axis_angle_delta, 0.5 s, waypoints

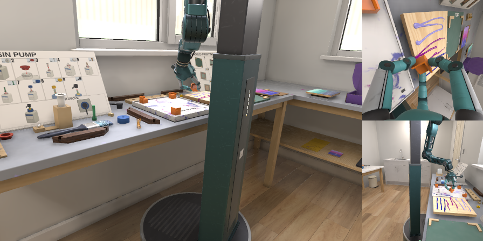R 175 -258 864, -20 -67 -72, -75 -36 55, 32, tips 0 -26 152, 19 11 151, -21 12 152. Base. Camera -386 896 1086, 46 -83 -31, -87 -49 5

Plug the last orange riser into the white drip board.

position: -4.0 2.3 0.4; rotation: 0.17 -0.44 -0.88 40.6; gripper: 1.6; thumb: 0.0 0.7 -0.2; index: -0.4 -0.5 -0.2; middle: 0.6 -0.8 -0.3
base: 0.0 0.0 0.0
